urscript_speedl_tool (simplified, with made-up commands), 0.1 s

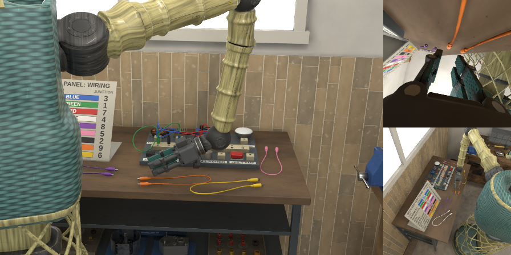R -110 719 1564, -91 40 -11, 12 0 -99, 32. Base. Camera 775, 1 35 94, 100 -2 0

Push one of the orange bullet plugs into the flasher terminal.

speedl(in_tool([0.008, -0.009, 0.077, -0.04, -0.02, -0.02]), a=5)
rq_move(182)
set_base([0.000, 0.000, 0.00])
